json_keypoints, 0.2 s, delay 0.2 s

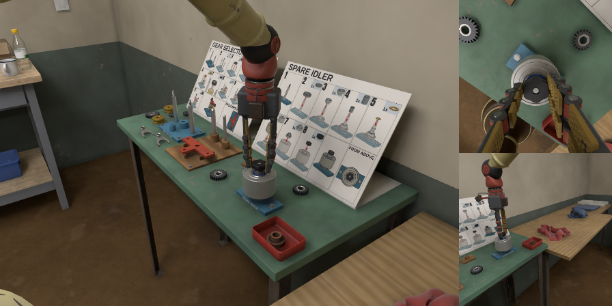R 734 -35 120, 0 0 -100, 34 -94 0, 36. Camera 67 -419 548, 72 51 -47, 56 -83 -3
{"arm": {"points": [734.5, -34.6, 240.1, 724.7, -8.1, 120.1, 743.7, -61.3, 120.1]}}

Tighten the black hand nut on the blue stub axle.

{"arm": {"points": [734.2, -35.1, 240.5, 724.2, -3.6, 120.5, 744.4, -67.1, 120.6]}}
